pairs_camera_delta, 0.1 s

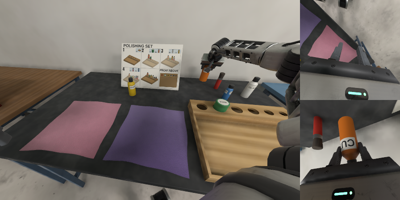R 385 -217 674, 24 16 96, -94 -21 27, 49. L -337 88 202, 0 78 63, -91 26 -32, 44. Base. Head -24 39. Camera 398, 0 -78 -63

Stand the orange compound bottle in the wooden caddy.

R: position x=-17 y=+7 z=-45 rotation rx=-0.1 ry=+3.7 rz=+3.0 grip=-10 | L: position x=+0 y=+0 z=+0 | base forward=+0 left=+0 turn_left=+0.0 | head pan=+0.1 tilt=+0.0
